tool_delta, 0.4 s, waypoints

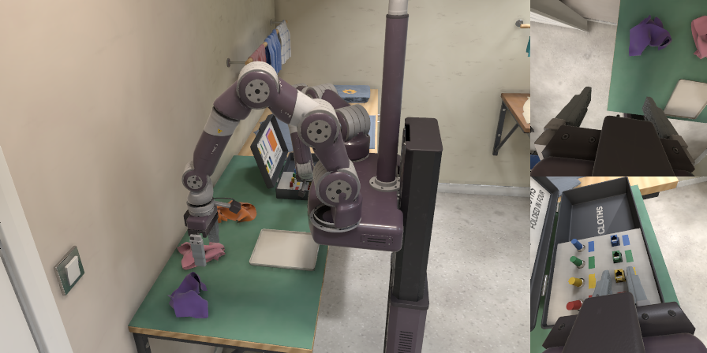R 141 975 1776, 16 68 72, 98 -1 -21, 30. L -197 749 1014, 0 100 0, 24 0 97, 94. Base. Camera 1040, -3 47 88, 100 6 0

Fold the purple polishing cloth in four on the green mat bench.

R505500487501500499508 L503501503499501500500
